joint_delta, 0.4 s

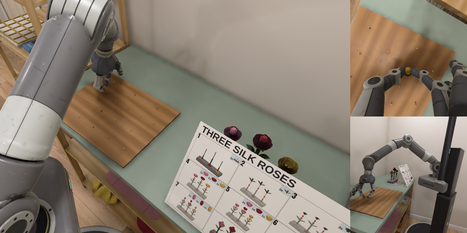R joints -37 52 32 84 -32 55 5, 353 579 65, -15 15 -98, 65 76 2, 12, tips 0 -20 176, 30 107 170, 0 16 177, -30 107 170. Torso joints 766. Camera 268 -271 764, 31 60 -74, 91 -42 3

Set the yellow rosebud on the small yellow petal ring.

R556448515515509553438488t500509496i500492505m500488495r500492505
